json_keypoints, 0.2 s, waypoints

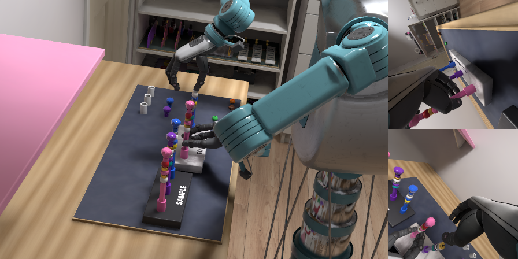R 436 -3 222, 0 -1 -100, 98 18 0, 35, tips 15 22 124, 21 72 126, 4 72 126. L 414 34 83, 93 0 -38, 0 100 0, 10, tips 15 -33 124, 23 -58 125, 6 -58 127. Base. Camera 305 1497 939, 6 -87 -49, -99 -12 10
{"right": {"points": [435.3, -2.5, 342.0, 408.4, -8.2, 221.9, 462.8, 2.0, 222.0], "thumb": [15.1, 21.5, 124.5], "index": [21.2, 71.8, 125.7], "middle": [4.3, 71.9, 125.6]}, "left": {"points": [303.1, 34.1, 127.9, 414.3, 49.2, 82.9, 414.4, 19.5, 82.8], "thumb": [15.0, -33.4, 123.6], "index": [23.2, -58.5, 125.5], "middle": [5.7, -57.8, 126.7]}, "base": [0.0, 0.0, 0.000]}

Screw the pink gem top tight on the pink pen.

{"right": {"points": [448.6, -43.4, 334.7, 423.0, -53.2, 214.6, 475.2, -33.8, 214.8], "thumb": [15.2, 21.5, 124.8], "index": [21.2, 71.7, 125.7], "middle": [4.4, 72.0, 125.6]}, "left": {"points": [302.8, 34.2, 127.4, 413.9, 52.5, 82.4, 414.0, 16.6, 82.3], "thumb": [16.0, -28.4, 123.1], "index": [23.7, -64.0, 124.9], "middle": [5.7, -64.4, 125.6]}, "base": [0.0, 0.1, 0.000]}
